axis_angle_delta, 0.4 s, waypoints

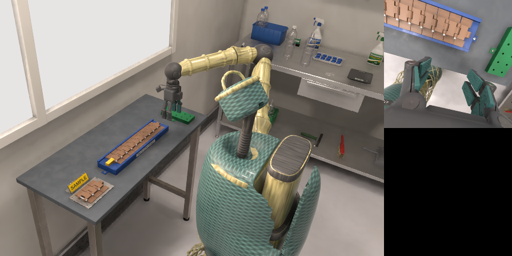R 522 -241 160, -3 0 -100, 2 -100 0, 80. Base. Camera -268 1087 1100, 38 -75 -55, -86 -50 9

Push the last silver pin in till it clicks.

done
